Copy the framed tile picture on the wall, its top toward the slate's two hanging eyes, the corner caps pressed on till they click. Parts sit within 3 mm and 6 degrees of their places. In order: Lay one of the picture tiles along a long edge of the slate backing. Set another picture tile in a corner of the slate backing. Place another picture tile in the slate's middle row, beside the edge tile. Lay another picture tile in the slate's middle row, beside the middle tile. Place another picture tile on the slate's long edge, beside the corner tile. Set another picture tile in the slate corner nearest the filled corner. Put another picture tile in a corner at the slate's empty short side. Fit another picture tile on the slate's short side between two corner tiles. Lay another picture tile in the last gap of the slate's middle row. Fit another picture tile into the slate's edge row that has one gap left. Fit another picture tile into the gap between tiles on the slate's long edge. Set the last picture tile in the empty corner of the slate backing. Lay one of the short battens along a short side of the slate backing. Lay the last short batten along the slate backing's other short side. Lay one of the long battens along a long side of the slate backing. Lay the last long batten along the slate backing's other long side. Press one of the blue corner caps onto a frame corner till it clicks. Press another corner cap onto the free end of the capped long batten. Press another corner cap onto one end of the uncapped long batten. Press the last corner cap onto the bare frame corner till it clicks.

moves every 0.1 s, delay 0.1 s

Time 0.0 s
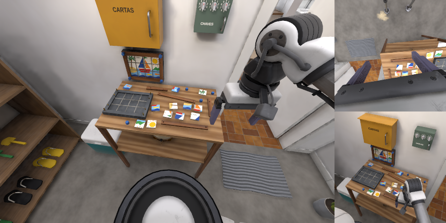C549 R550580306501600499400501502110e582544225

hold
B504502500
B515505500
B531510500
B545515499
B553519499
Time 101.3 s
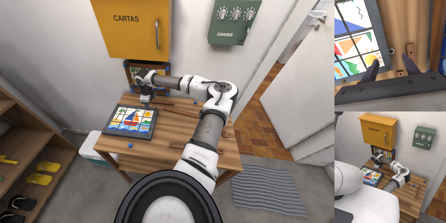C549 R475647390502599516513483598062e545572327

R519513537
R511509522502500500500
R505505511
R501503504
hold
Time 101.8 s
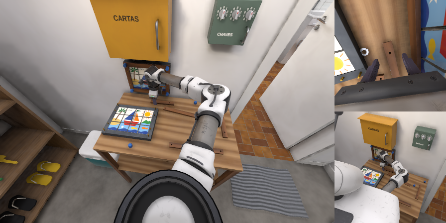C549 R482652404503598518513481597062e542577328

hold
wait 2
R501505501500500500471
R501510501500499499500
R501513502
R501512502
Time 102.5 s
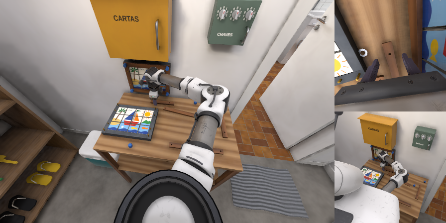C549 R482654405503598519513481597062e542578329

R501509502
R501506501
R500503501
hold
hold
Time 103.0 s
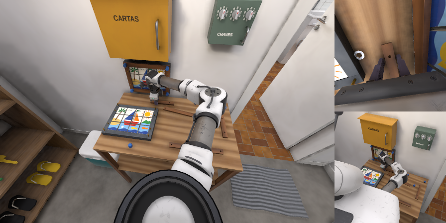C549 R483658405504598519512481597033e541580329

R500500500500500500467
hold
hold
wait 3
R500498500
R499495499
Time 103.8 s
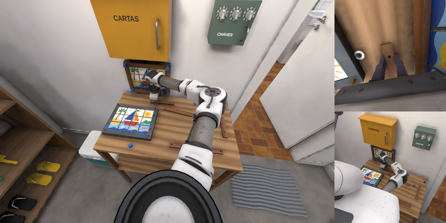C549 R483658405504598519512481597025e541580329

R494489496
R485483489
R473479481
R461476473
R452477468500503500500e484489507
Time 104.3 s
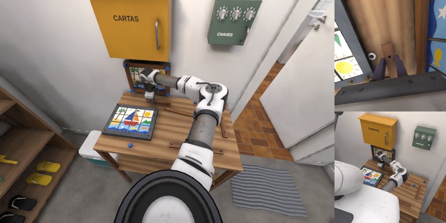C549 R475650400503598519512481597025e540576329

R449479468500507500500
R449485470500518500500
R450490473499532501500
R450495477499544501500
R451498482499552500500
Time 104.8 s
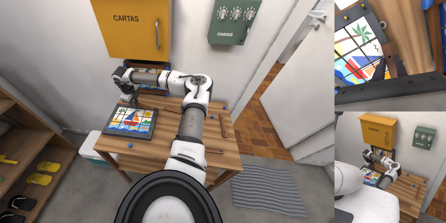C549 R450642385509598517543481588025e527571334

R452501486500555500500
R454502489500555500500
R458505491500551500500
R463509494500545500500
R471512496500535500500
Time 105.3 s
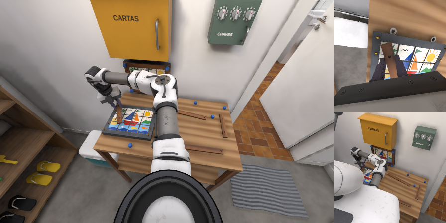C549 R427643379520598504596480519025e499573338

R480511498500525500500
R488508499500515500500
R494504500501507500500
R498501500
R500500500500501500500
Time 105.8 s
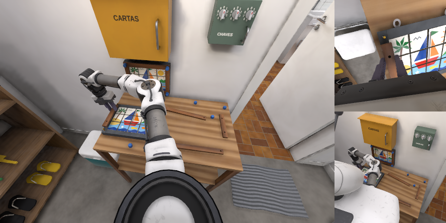C549 R419647378520598498597479487025e487578337

hold
R500500500
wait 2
R500501500
R500503500
R500504501
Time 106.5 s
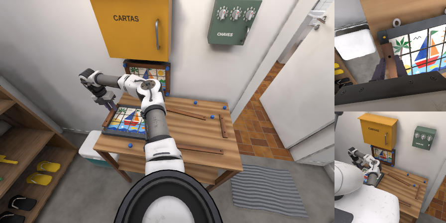C549 R419647378520598497597479486025e486578337

R500504501
R500505500
R500505500
R500505500
R500504500
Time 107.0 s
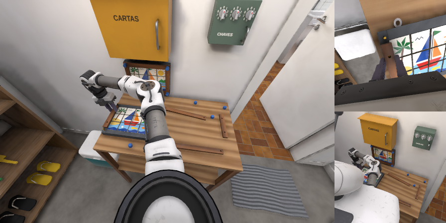C549 R419650378520598497597479486025e486579337

R500503500
R501502500
hold
hold
hold
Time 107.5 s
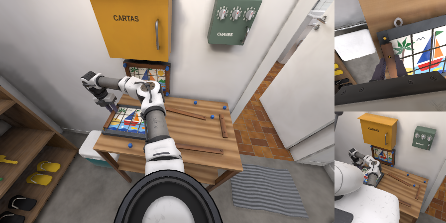C549 R419651378520598497597479486025e486580337

R500500500500500500513
hold
hold
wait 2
R500497500
R500493500
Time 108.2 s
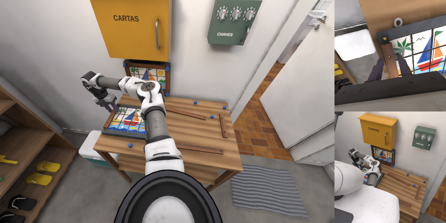C549 R419651378520598497597479486038e486580337

R504489500
R511487499
R528489497500500501500
R544492496e552496503
R558496495500500502500
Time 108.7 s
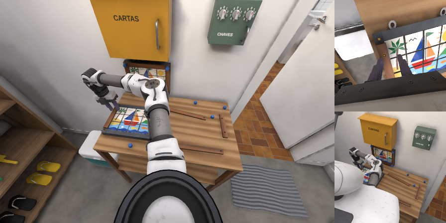C549 R424646377520598498597480486038e493577338

R565499494500500502500
R569501494500500502500
R569501494500500502500
R569501494500500502500
R569500494500500502500
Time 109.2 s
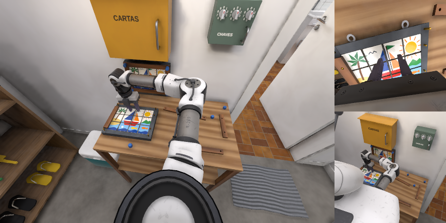C549 R453645375516599499598484486038e527575334

R570500494500500502500
R569500494500499502500e556501467
R569500494500499502500
R569500494500500502500
R569500494500500502500
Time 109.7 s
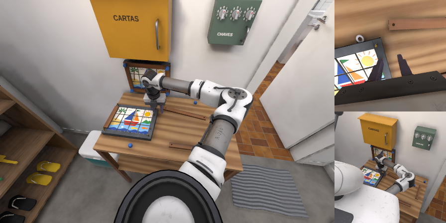C549 R491645371511599499598489487038e557574319

R568500493500500502500
R568500493500500502500
R569500494500500502500
R569501494500500502500
R569500494500500502500
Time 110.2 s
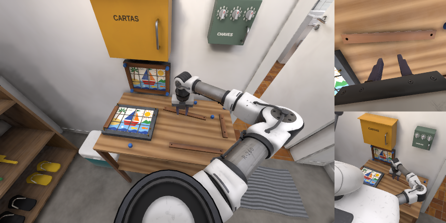C549 R523645368508600499599492487038e577573297

R568500494500500502500
R568500494501500502500
R568501494501500502500
R566503494501500502500
R558507495500500502500
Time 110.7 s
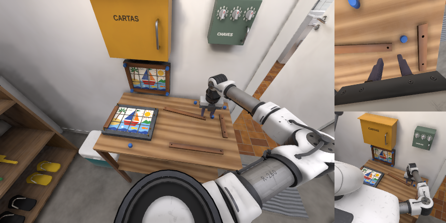C549 R561646365503600500599497487038e586574279

R548510496e504511488
R534511497500500501500
R522510498
R512506499
R505503500
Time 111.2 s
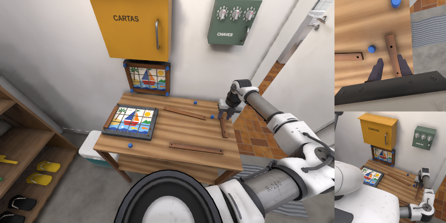C549 R583650363500600500599500487038e588578273

R501501500
hold
hold
R500506500
R500512500500500499500
R500516499
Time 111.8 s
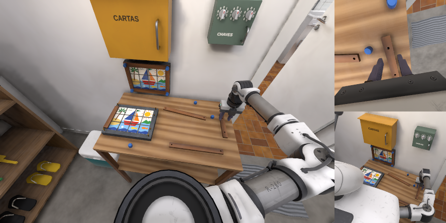C549 R584651363500600500599500487038e588579273

R500514499500500499500
R500511500
R500507501
R500504500
hold
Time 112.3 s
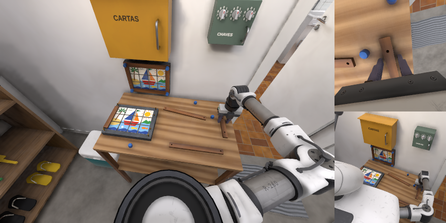C549 R584658363501600500599499487038e588582273

hold
hold
R500500500500500500462
hold
hold
hold
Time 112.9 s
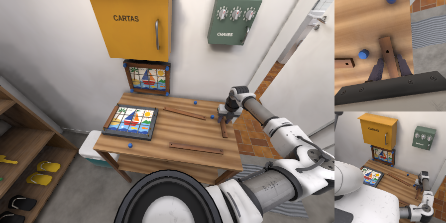C549 R585658362501600500599499487030e588582273

hold
hold
R499498500
R499494500
R492488501
R481483501
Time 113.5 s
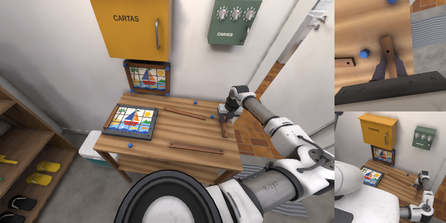C549 R584657362501600500599499487025e588582273

R465480501
R449478501
R436480502
R431484502
R430490502e491497524
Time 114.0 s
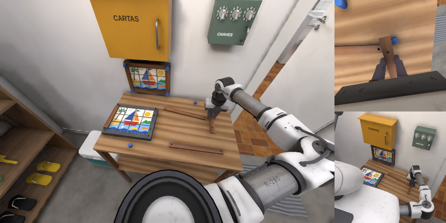C549 R561647363502600500599498487025e587576276

R431495502
R431499502
R430500502
R430500502499501501500
R430500502
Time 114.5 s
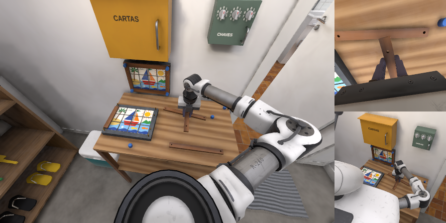C549 R525645364502600500599498487025e581575291

R431500502e472506540
R432500502
R437501501
R446502501
R458503501
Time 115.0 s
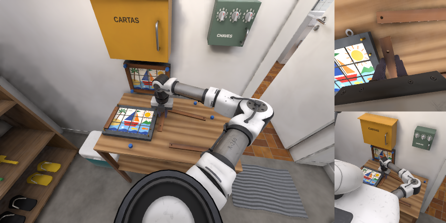C549 R492646365502600500599498486025e566577311

R471504501
R483504500
R492502500
hold
hold
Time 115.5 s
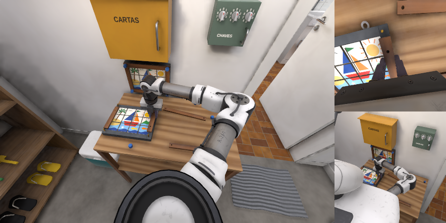C549 R481648365501600500599499486025e557578319

hold
R500502500
R500503499
R499505499
R500505500
R500506500
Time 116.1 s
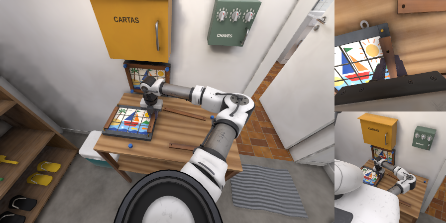C549 R480649365501600500599499486025e557579319

R500507500
R500507500
R501506500
R501503500
R501502500
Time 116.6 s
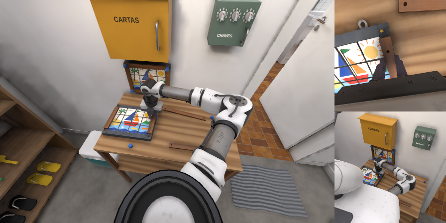C549 R480652365501600500599499486025e557580319

hold
hold
hold
R501500500500500500513
hold
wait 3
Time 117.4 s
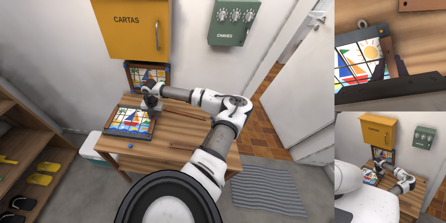C549 R480653365501600500599499486029e557581319

hold
R499498500
R499496500
R501493498500499500500
R505491495500496500500
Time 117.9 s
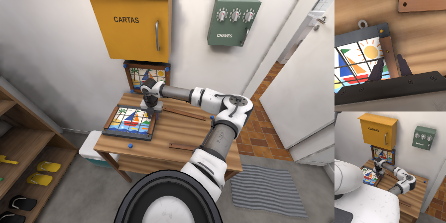C549 R480652365501600500599499486038e557580319

R512491488500488500500
R522495479500477500500
R532498469500466500500
R540500462500459500500
R544500458500456500500
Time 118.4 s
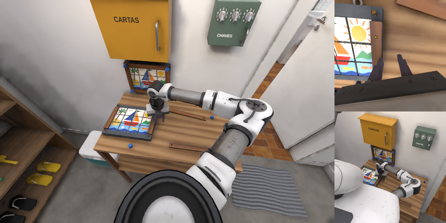C549 R491649355501600500597499524038e566577311

R544501457500454500500
R543501457500454500500
R543501457500455500500
R540502460499458500500
R535505466499463500500
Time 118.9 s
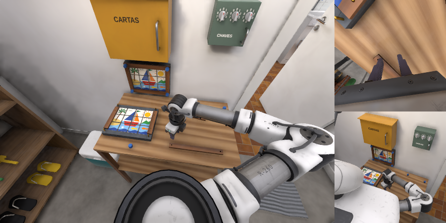C549 R513649333500600501551499586038e584573283

R527507474499472500500
R519508482500481500500
R511506489500488499500
R505504495500494499500
hold
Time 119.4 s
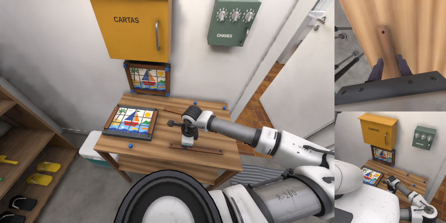C549 R523652323500600500516500599038e590570265

hold
R500500500
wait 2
R501506500
R501513500500499499500
R500516500
R500515500
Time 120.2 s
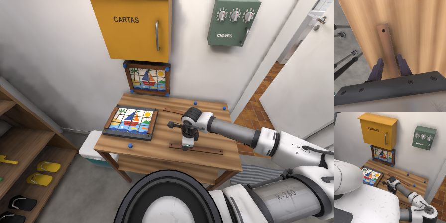C549 R524655322501600500514500599038e590571265

R500512500
R500508500
hold
hold
R500501500500500500462
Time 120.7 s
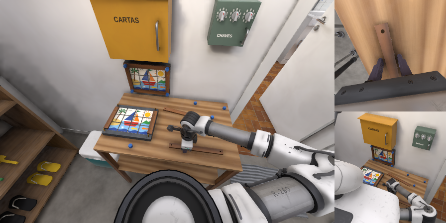C549 R524660322501600500513500599038e590574266

hold
hold
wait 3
R500500501
R496496502
R489491503e498500509
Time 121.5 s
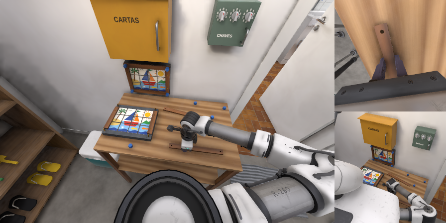C549 R524660322501600500513500599025e590574266

R474483505e493499525
R458478508e488498541
R444474512499500500500e478497559
R437475513e472498565
R434476513e462497568
